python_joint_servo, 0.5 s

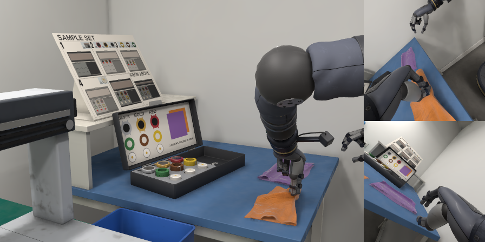R joints -19 51 -21 121 -57 -31 93, 473 -266 83, 71 4 -70, 70 12 71, 31, tips 15 24 125, 24 69 126, 6 70 125, -10 40 66, -21 39 59. L joints 82 40 -111 99 95 -29 -25, 485 76 53, 0 -2 -100, -24 97 -2, 0, tips 15 -39 125, 24 -48 125, 8 -48 126, -10 -42 56, -22 -42 51. Torso joints 767. Base. Camera 27 961 432, 69 -70 -20, -71 -70 0
right.servo_j([-0.336, 0.883, -0.370, 2.118, -0.992, -0.543, 1.624])
right.gripper.move(0.031)
right.move_thumb(0.015, 0.024, 0.125)
right.move_index(0.024, 0.069, 0.126)
right.move_middle(0.006, 0.070, 0.125)
right.move_ring(-0.010, 0.040, 0.066)
right.move_little(-0.021, 0.039, 0.059)
left.servo_j([1.423, 0.702, -1.944, 1.735, 1.663, -0.501, -0.441])
left.gripper.move(0.000)
left.move_thumb(0.015, -0.039, 0.125)
left.move_index(0.024, -0.048, 0.125)
left.move_middle(0.008, -0.048, 0.126)
left.move_ring(-0.010, -0.042, 0.056)
left.move_little(-0.022, -0.042, 0.051)
torso.move(0.767)
base.move(0.000, 0.000, 0.000)

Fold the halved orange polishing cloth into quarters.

right.servo_j([-0.336, 0.882, -0.370, 2.117, -0.993, -0.542, 1.624])
right.move_little(-0.022, 0.039, 0.059)
left.servo_j([1.434, 0.707, -1.941, 1.744, 1.668, -0.510, -0.437])
left.move_thumb(0.017, -0.060, 0.117)
left.move_index(0.020, -0.039, 0.121)
left.move_middle(0.005, -0.038, 0.120)
left.move_ring(-0.010, -0.043, 0.056)
left.move_little(-0.021, -0.042, 0.051)
